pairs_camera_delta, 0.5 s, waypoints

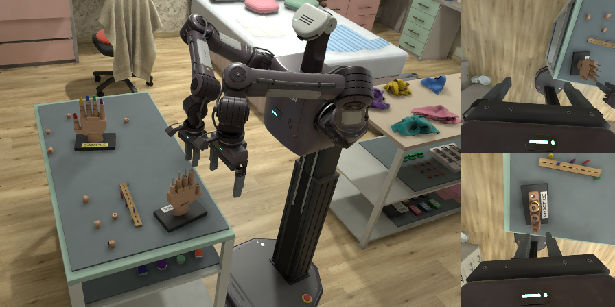R -134 23 1466, -10 80 59, -62 -51 59, 31. L -15 66 1122, -10 80 59, -52 -55 66, 110. Base. Camera 1978, 10 -80 -59

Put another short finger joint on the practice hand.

R: position x=-1 y=-2 z=+2 rotation rx=-0.2 ry=+0.0 rz=+0.0 grip=+1 | L: position x=-1 y=-3 z=+2 rotation rx=-0.2 ry=+0.1 rz=+0.0 | base forward=-14 left=-76 turn_left=+2.3
